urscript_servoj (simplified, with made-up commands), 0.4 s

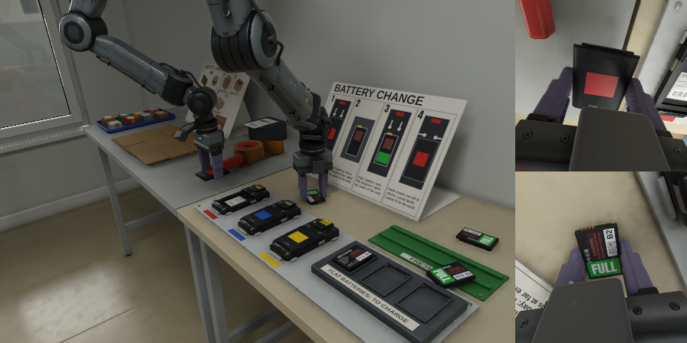R joints 11 -4 -36 47 -7 -58 145, 364 -38 9, 0 0 -100, -98 22 0, 45. L joints -31 19 -28 97 0 -61 44, 149 173 58, 0 0 -100, 18 -98 0, 66. Torso joints 727. Base. Camera -134 -835 489, 36 84 -40, 90 -42 -8
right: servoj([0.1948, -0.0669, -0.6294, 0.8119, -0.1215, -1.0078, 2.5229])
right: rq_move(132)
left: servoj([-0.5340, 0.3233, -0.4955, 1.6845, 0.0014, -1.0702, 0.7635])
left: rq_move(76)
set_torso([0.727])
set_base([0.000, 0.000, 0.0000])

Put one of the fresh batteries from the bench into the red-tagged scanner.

right: servoj([0.1509, -0.0393, -0.6199, 0.9459, -0.1280, -1.0908, 2.5227])
right: rq_move(159)
left: rq_move(103)
